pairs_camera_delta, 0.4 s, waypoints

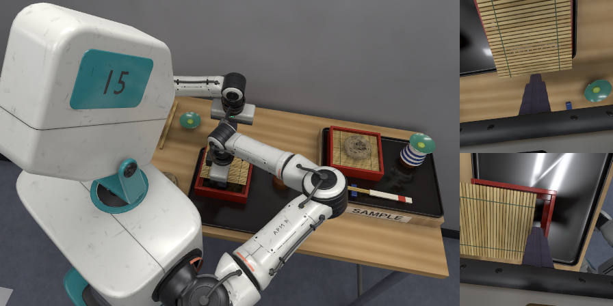R -24 92 1125, -3 50 87, -19 85 -49, 0. L 6 -55 1209, -2 49 87, -98 -17 7, 0. Base. Camera 1866, 4 -58 -82

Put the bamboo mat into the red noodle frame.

R: position x=+1 y=+1 z=+7 rotation rx=+0.5 ry=-0.3 rz=-0.4 grip=+1 | L: position x=+1 y=+6 z=+5 rotation rx=+0.0 ry=+0.0 rz=-0.1 | base forward=+0 left=+0 turn_left=+0.0
